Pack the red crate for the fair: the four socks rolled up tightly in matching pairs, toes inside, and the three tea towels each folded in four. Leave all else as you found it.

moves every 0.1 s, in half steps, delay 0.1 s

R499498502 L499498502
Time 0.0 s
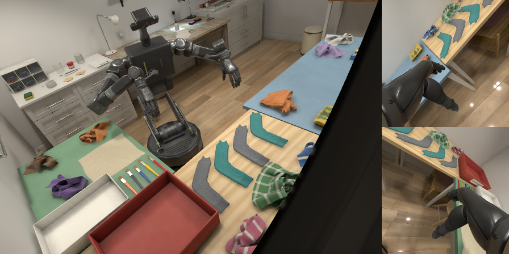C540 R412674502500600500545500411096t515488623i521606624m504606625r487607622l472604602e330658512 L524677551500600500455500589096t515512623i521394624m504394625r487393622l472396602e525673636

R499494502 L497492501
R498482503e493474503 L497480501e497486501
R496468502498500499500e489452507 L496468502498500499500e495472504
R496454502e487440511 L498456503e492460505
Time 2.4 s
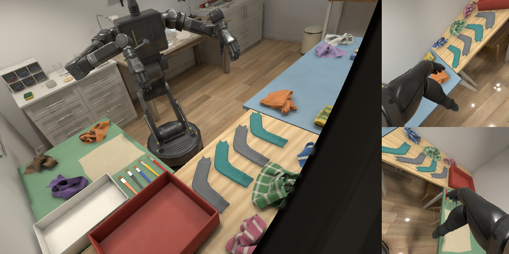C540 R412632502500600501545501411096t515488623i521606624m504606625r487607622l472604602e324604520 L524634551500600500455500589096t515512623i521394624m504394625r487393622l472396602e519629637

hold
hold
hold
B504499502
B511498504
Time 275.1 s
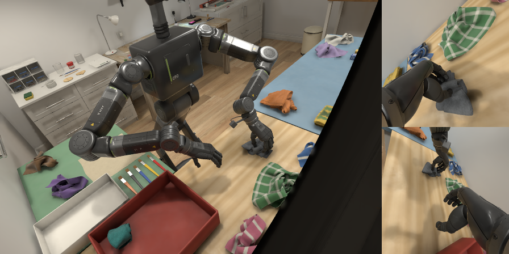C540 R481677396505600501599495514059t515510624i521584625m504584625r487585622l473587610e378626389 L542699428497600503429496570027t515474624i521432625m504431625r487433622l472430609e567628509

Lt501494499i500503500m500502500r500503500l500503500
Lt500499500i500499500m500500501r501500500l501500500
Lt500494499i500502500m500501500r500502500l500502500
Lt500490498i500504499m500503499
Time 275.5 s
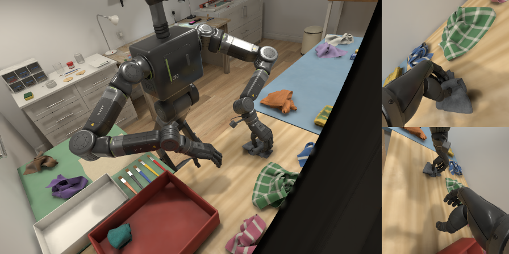C540 R481677396505600501599495514059t515510624i521584625m504584625r487585622l473587610e378626389 L542699428497600503429496570022t515471624i521435625m504433625r487436622l472434609e567628509

Lt501486496i500507498m500504498
Lt501490497r500502500l500502500
Lt501493498i500504499m500503500l500502500
L502498501
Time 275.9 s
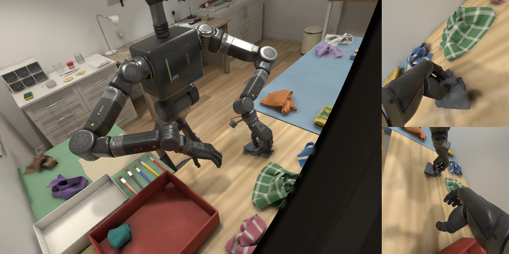C540 R481677396505600501599495514059t515510624i521584625m504584625r487585622l473587610e378626389 L542699428497600503429496570008t516461621i521439624m504436624r487438622l472436609e567628509

Lr500501500
Lt500496499i500504500m500502500r500502500l500502500
L500498500497500498500
L499498502494500494500t500495498m500502499r500502500
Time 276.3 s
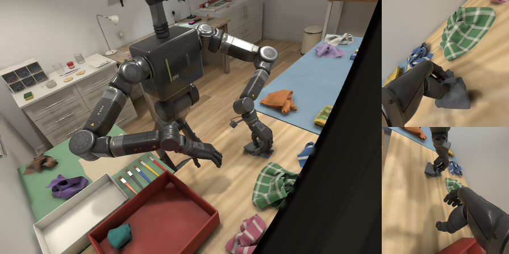C540 R481677396505600501599495514059t515510624i521584625m504584625r487585622l473587610e378626389 L542699428497600503429496570006t516460622i521440624m504438625r487440622l472438609e567628509

Lt500494498i500505498m500503499r500502500l500502500
L500498504497500498500
hold
Li499504499
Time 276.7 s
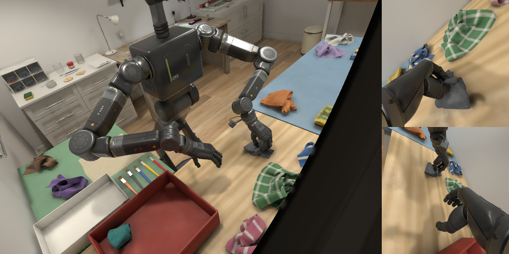C540 R481677396505600501599495514059t515510624i521584625m504584625r487585622l473587610e378626389 L542699428500600500429500570004t516459622i521441624m504439624r487442622l472440609e567629510

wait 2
L499490502502500501500i500505499r500501500
L498480503t501494498
L495470504502502501500
L493466508503502502500t501493498m500502500
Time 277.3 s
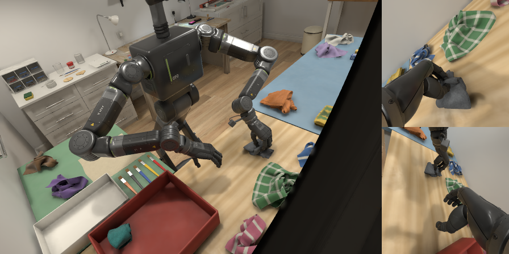C540 R481677396505600501599495514059t515510624i521584625m504584625r487585622l473587610e378626389 L542697428500600501429499571004t516459622i521441625m504439624r487443622l472441609e567628510

L489462510502504504500i500505498l500501500
L487460513501506503500e511476504
L482460517498508499500i500506498m500502499r500501500
L480462521498510496500
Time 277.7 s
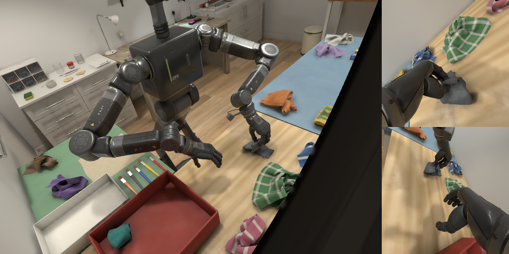C540 R481677396505600501599495514059t515510624i521584625m504584625r487585622l473587610e378626389 L540690430498600502431497573004t516459622i521441625m504440625r487443622l472441609e569624511

L476468525497512498500
L475474527498514499500
L474484531497518498500
L475490534493524496500
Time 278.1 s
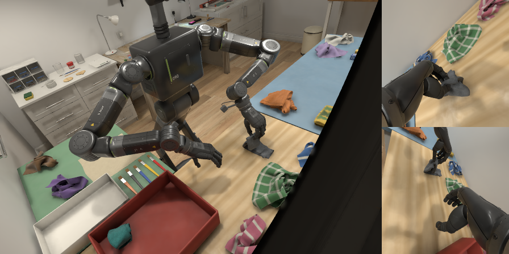C540 R481677396505600501599495514059t515510624i521584625m504584625r487585622l473587610e378626389 L535683434500600500438500578004t516459622i522441625m504440624r487444622l472442609e571621514

L478496536493526496500
L481496535495522497500e508490533
L485498528497518498500
L489498519497514498500
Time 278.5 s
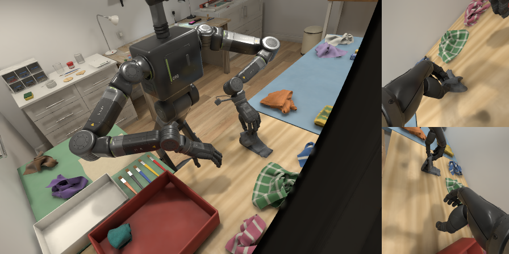C540 R481677396505600501599495514059t515510624i521584625m504584625r487585622l473587610e378626389 L530682441503600496452505588004t516459622i522441625m504440624r487444622l472442609e572621521

L493500512t500493498
hold
hold
Lt500492497m500502499l500501500
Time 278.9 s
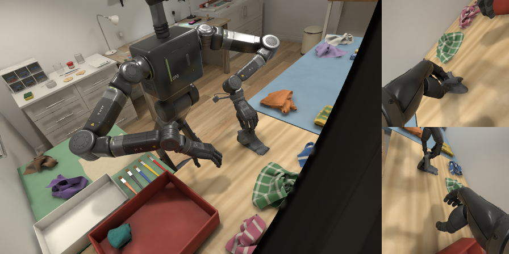C540 R481677396505600501599495514059t515510624i521584625m504584625r487585622l473587610e378626389 L529682444503600494457507590003t517459622i522441625m504440624r487444622l472442609e573620524

hold
Lr500501500
L500498500
L501498498
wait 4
L501500503505498503500
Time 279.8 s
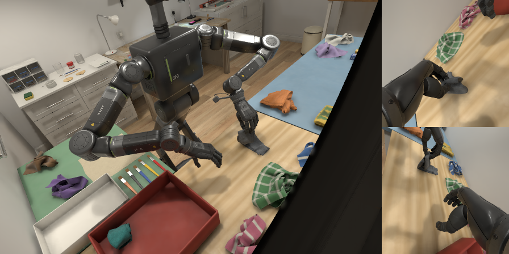C540 R481677396505600501599495514059t515510624i521584625m504584625r487585622l473587610e378626389 L529682443503600494457507590003t517459622i522440625m504440624r487445622l472443609e573620523

L502500504510494506500
L504500500517492510500
L504502500521490515500
L504504500525488517500
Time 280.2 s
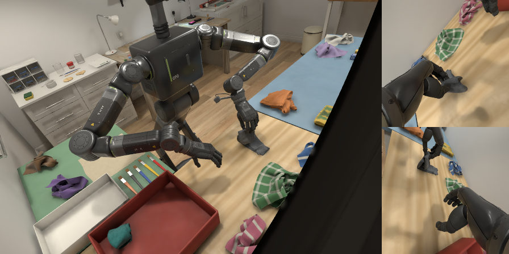C540 R481677396505600501599495514059t515510624i521584625m504584625r487585622l473587610e378626389 L529682444499600502454498589003t517459622i522440625m504440624r487445622l472443609e573619522

L506504501527486516500
L506506501527486516500e499484471
L506506501527486516500
L506506501527486516500
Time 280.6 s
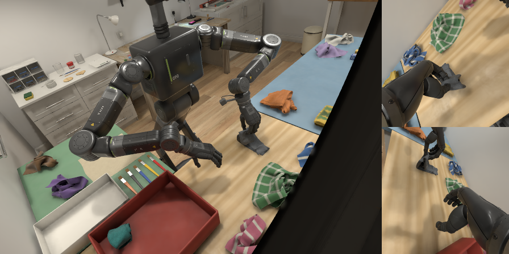C540 R481677396505600501599495514059t515510624i521584625m504584625r487585622l473587610e378626389 L530684445486597520447475581003t516459622i522441625m504440624r487445622l472443609e573616517

L506508501529486518500
L507510500528488519500
L507510500524488522500
L509512501524488522500
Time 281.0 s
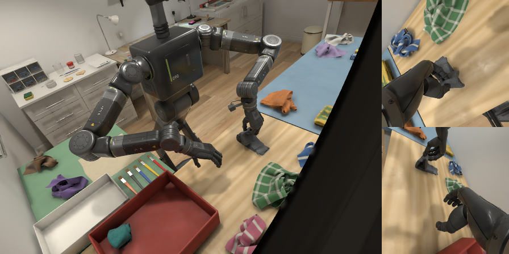C540 R481677396505600501599495514059t515510624i521584625m504584625r487585622l473587610e378626389 L530685445470588537445452568003t516459622i522441625m504440624r487445622l472443609e572616511

L511514502524488522500
L509514501525488524500
L510514499523490523500
L511516497521492520500
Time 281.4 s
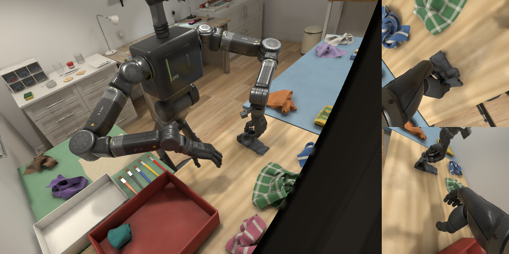C540 R481677396505600501599495514059t515510624i521584625m504584625r487585622l473587610e378626389 L532688445452573549449432553003t516459622i522441625m504440624r487445622l472443609e570619508

L511518497517492518500
L514518492515494514500m500502500
L519516488510496511500
L518516485506498506500
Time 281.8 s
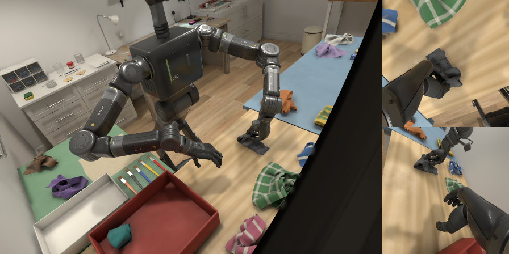C540 R481677396505600501599495514059t515510624i521584625m504584625r487585622l473587610e378626389 L534691444441559555457419540003t516459622i522441625m504440624r487445622l472443609e567622503

L518516485502498504500i499506498
L515514486502500501500
L513512489m500502499
L510508492
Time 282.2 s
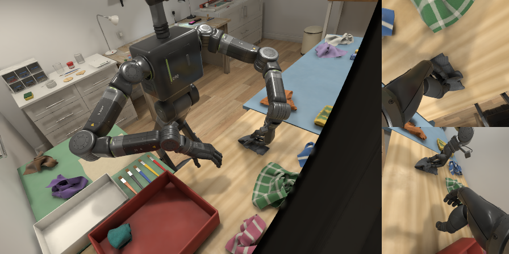C540 R481677396505600501599495514059t515510624i521584625m504584625r487585622l473587610e378626389 L537695440438554556459416536003t516459622i521441625m504441625r487445622l472443609e564625498

L508506495
L504502498
hold
hold
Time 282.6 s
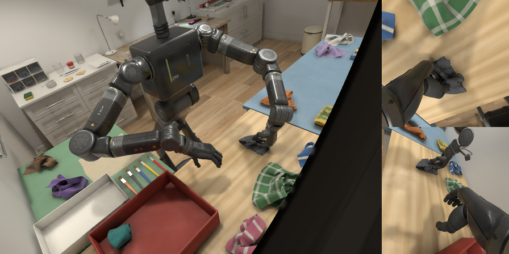C540 R481677396505600501599495514059t515510624i521584625m504584625r487585622l473587610e378626389 L539696439438555557459416536003t516459622i521441625m504441624r487445622l472443609e562625496

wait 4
L500498504
hold
hold
hold
L498490503495502497500e509486505
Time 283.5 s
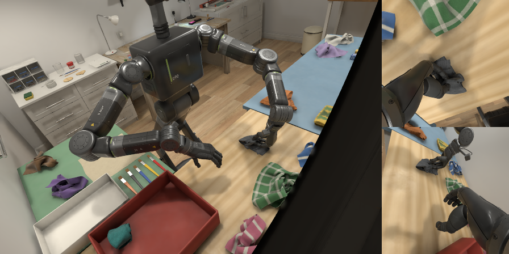C540 R481677396505600501599495514059t515510624i521584625m504584625r487585622l473587610e378626389 L539696439438555556459416536003t516459622i521441625m504441624r487445622l472443609e563625497

L495480504489502491500
L491470507486504485500
L489466510482506480500
L487464511478508478500
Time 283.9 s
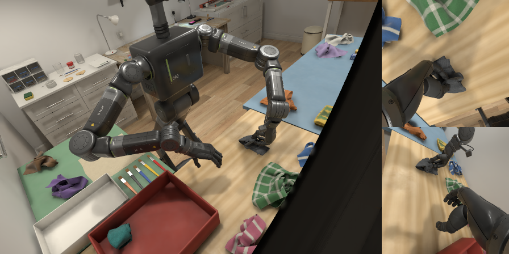C540 R481677396505600501599495514059t515510624i521584625m504584625r487585622l473587610e378626389 L538693439443562554455422542003t516459622i521441625m504441624r487445622l472443609e566622500

L487466511477508477500
L486470512474508477500
L486474515474510477500
L485478517476516481500
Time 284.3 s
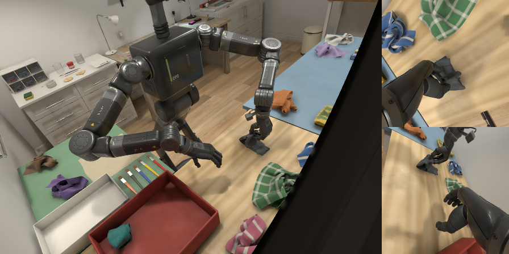C540 R481677396505600501599495514059t515510624i521584625m504584625r487585622l473587610e378626389 L536687441458579544445439557003t516459622i521441625m504441624r487445622l472443609e570616507

L485482517477522484500
L485484517478524487500
L484486519478522487500
L484488519475522487500
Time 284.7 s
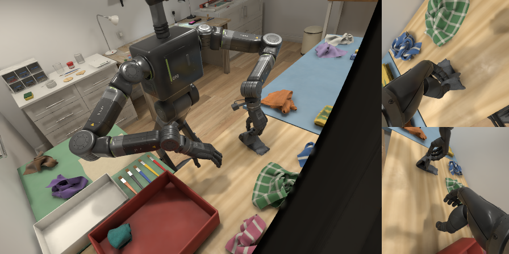C540 R481677396505600501599495514059t515510624i521584625m504584625r487585622l473587610e378626389 L534684443475591534448458574003t516459622i521441625m504441624r487445622l472443609e572614513

L483490520476524486500e508494533
L483492520476524486500
L483492520478522487500
L485498521478524489500
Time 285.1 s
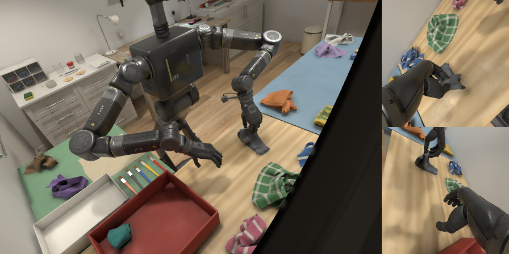C540 R481677396505600501599495514059t515510624i521584625m504584625r487585622l473587610e378626389 L531682447490597520459477588003t516458622i521441625m504441624r487445622l472443609e574614520

L488500521478528494500
L491506523481530496500
L493508524483530497500
L494510525483528497500
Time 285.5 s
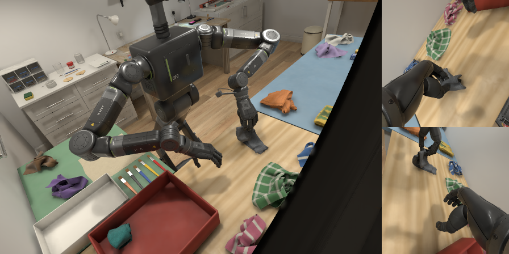C540 R481677396505600501599495514059t515510624i521584625m504584625r487585622l473587610e378626389 L528682450498600506476494597002t516458622i521440625m504441624r487445622l472443609e575615530

L496512523485526498500
L496510519487520499500
L499506513491514499500
L500504507496508500500
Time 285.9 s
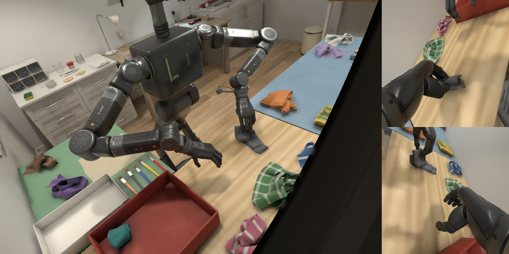C540 R481677396505600501599495514059t515510624i521584625m504584625r487585622l473587610e378626389 L527685454500600495495505600002t516458622i521440625m504441624r487445622l472443609e574616540

hold
hold
hold
hold
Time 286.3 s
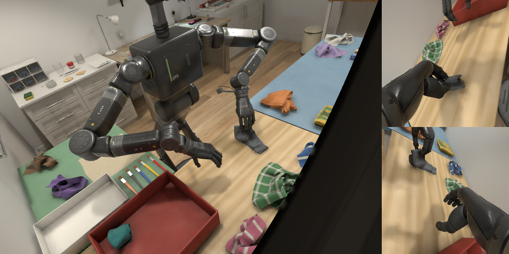C540 R481677396505600501599495514059t515510624i521584625m504584625r487585622l473587610e378626389 L527685455500600493498507600002t516458622i521440625m504441624r487445622l472443609e574616542

hold
L501498498
hold
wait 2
L500504504498502499500
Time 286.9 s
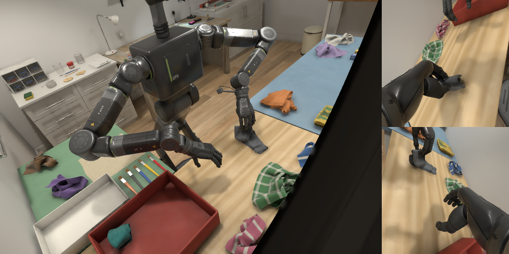C540 R481677396505600501599495514059t515510624i521584625m504584625r487585622l473587610e378626389 L527685455500600493498507600002t516458622i521440625m504441624r487445622l472443609e574616542

L500510507496504500500
L500518512493504500500e497504517
L499522513490506501500e494508522
L497524517490508501500
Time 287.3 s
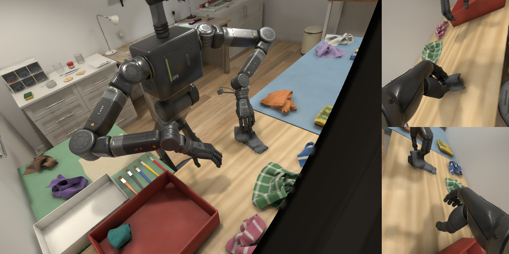C540 R481677396505600501599495514059t515510624i521584625m504584625r487585622l473587610e378626389 L527688456500599490501510599002t516458622i521440625m504441624r487445622l472443609e573617544

L497526517491508499500
L497526517493506500500
L497524517496504500500
L498522515497504501500
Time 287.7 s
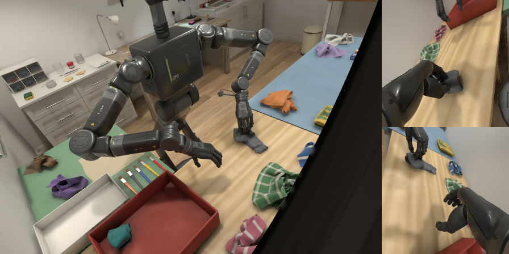C540 R481677396505600501599495514059t515510624i521584625m504584625r487585622l473587610e378626389 L526694459499599484506516599002t516458622i521440625m504441624r487445622l472443609e572620550

L499520513
L498516511500502500500
L498510508500502500500t500493498
Lt500497499i500504499m500501500r500498500l500498500
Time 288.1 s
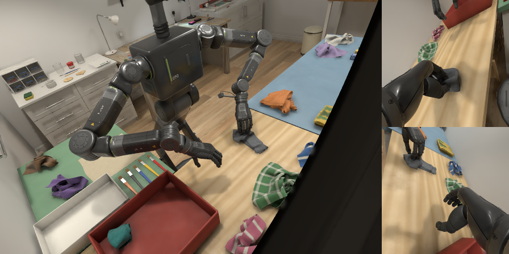C540 R481677396505600501599495514059t515510624i521584625m504584625r487585622l473587610e378626389 L526698462499599483508517598002t516458622i521440625m504441624r487445622l472443609e570622552

Lt499505501i500499500m500498500r500494500l500494500
Lt499511502i500497500m500496501r500492500l500493500
Lt499511502i500496500r500493500l500494500
Lt499509502
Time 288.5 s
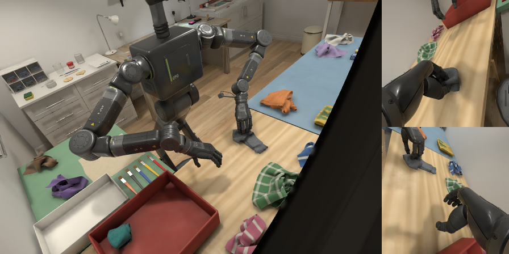C540 R481677396505600501599495514059t515510624i521584625m504584625r487585622l473587610e378626389 L526698462499599483508517598011t516465623i521439625m504438625r487439622l472437609e570622553

Lm500498500r500497500l500497500
Lt500504500i500497500m500496500r500497500l501496500
hold
L500498500
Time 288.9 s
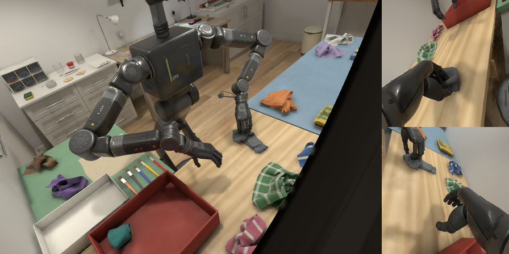C540 R481677396505600501599495514059t515510624i521584625m504584625r487585622l473587610e378626389 L526698462499599483508517598022t515472625i521435625m504435625r487434622l472432609e570622553

Lt500502500i500498500m500498500r500498500l500498500
L500496500t500503500i500497500m500497500r500497500l500497500
Lr500497500
hold
Lt500502500i500498500m500498500r500497500l500498500
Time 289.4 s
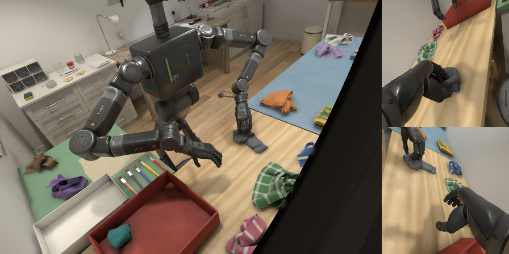C540 R481677396505600501599495514059t515510624i521584625m504584625r487585622l473587610e378626389 L526698462499599483508517598029t515475624i521431625m504431625r487431622l473429609e570622553

Lt500503500i500497500m500497500r500497500l500497500
L502498501
Ll500498500
L500498500t500502500i500498500m500498500r500498500l500498500
Lt500504500i500496500m500497500r500496500l500496500
L500496500
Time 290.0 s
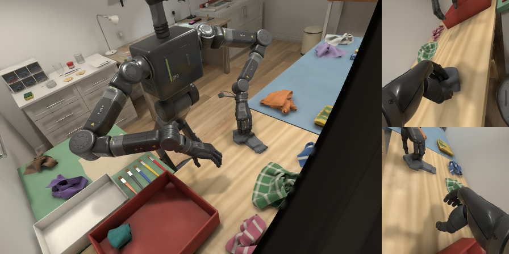C540 R481677396505600500599495514059t515510624i521584625m504584625r487585622l473587610e378626389 L526698462499599483508517598035t515478624i521428625m504428625r487427622l473425609e570622553

Li500498500
L500496500
L500486500503500499500
L499474497507502500500
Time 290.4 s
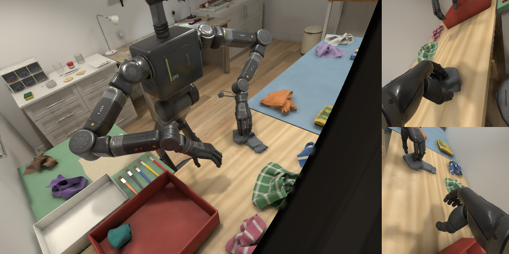C540 R481677396505600501599495514059t515510624i521584625m504584625r487585622l473587610e378626389 L526697462499599483508517598042t515482624i521425625m503425625r487424622l473422609e570622553

L500468496510500499500
L500468496510500499500
L499468497510500499500
L499470497507500500500
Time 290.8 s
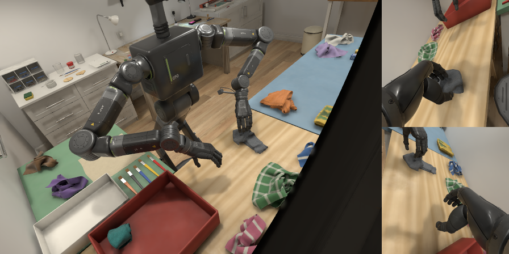C540 R481677396505600500599495514059t515510624i521584625m504584625r487585622l473587610e378626389 L526692461499599489508511599042t515482624i521425625m503425625r487424622l473422609e572617550

L499480497504500500500
hold
hold
hold
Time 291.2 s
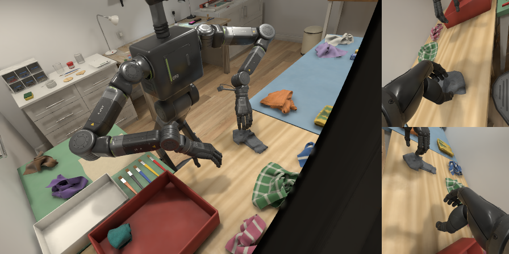C540 R481677396505600501599495514059t515510624i521584625m504584625r487585622l473587610e378626389 L526687461500600493508507599042t515482624i521425625m503425625r487424622l473422609e573614548

R491490495 L506496490500494500500t500495500i500504500m501504500r500505500l500504500
R484480488 L513492478500486500500e503500476
R473468479 L519490465500478500500i500504500m500504500l500504500
R464464474 L524492456503472499500t501497500i500501500m500501500l500502500
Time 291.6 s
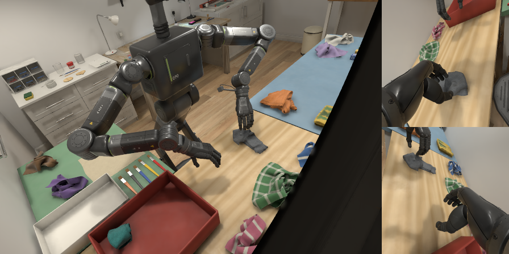C540 R480675395505600500599495514059t515510624i521584625m504584625r487585622l473587610e376624389 L527687459500600493503507600036t515479624i521427625m504428625r487427622l473425609e574614546

R460460469 L527494451503468499500t501492499i500503500m500502500
R457460467 L532494447500466500500t500499500i499500500m500501500
R453464465 L532496447500466500500t500501500i500501500
R452470464 L531500449503466499500m500499500e497512442
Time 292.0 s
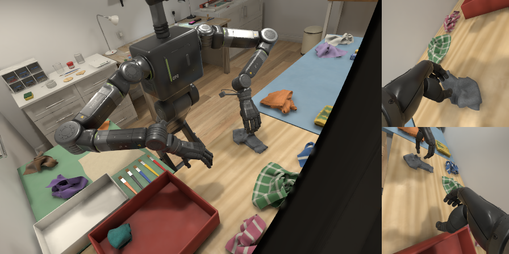C540 R471667388506600500599494514059t515510624i521584625m504584625r487585622l473587610e368615390 L533686448501600494481506598028t515473624i521430625m504430625r487429622l473427609e574617537

R451474466499498502500 L533510445503466499500e496514441
R452476464 L535522442500468500500t500501500e490520443
R450480463500496500500 L532538447500470500500
R449482465502494501500 L526546460502472501500
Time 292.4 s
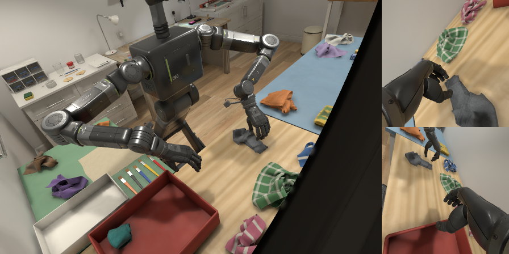C540 R461661380505600500599495515059t515510624i521584625m504584625r487585622l473587610e361604394 L540688437502600496458504590031t515476624i521430625m504429625r487429622l473427609e573621524

R450486467 L516550477500482500500
R455488470500496500500 L511550490
R465492477 L505542499498498499500
R474494485500498500500 L501532503t500498500i500502500m500503500r500503500l500502500
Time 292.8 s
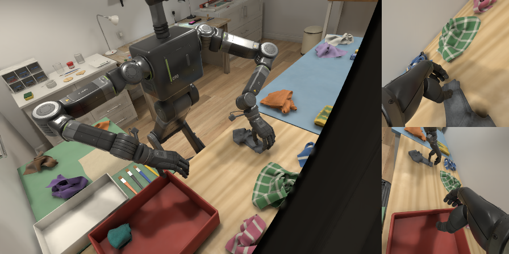C540 R450659373506600501598494518059t515510624i521584625m504584625r487585622l473587610e356596397 L544699430502600497446503584032t515476624i521430625m504429625r487429622l473427609e569628518

R486498492 L498518503498500499500t500497500i500501500m500501500r500506500l500506500
R497498498 L499510506498500496500t501492499i500503500m500502500
L500510507t501496500i500503500m500504500r500503500l500503500
L502512508497500498500i500501500m500502500r500503500l500503500
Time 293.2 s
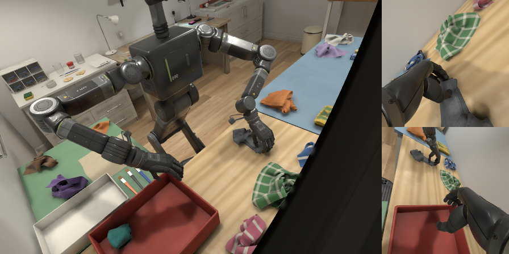C540 R447658370506600501598494519059t515510624i521584625m504584625r487585622l473587610e355594399 L544702430503600496445505584028t513475624i521431625m504431625r487434622l473431609e568630518

L502512508495500497500t502493499i500503499m500503499r500503500l500503500e499504506
L500512507495500497500t502487497i500506499m500503499r500503500l500504500
L500512507495500497500t502488497
L500512507i500505499m500503499r500502500
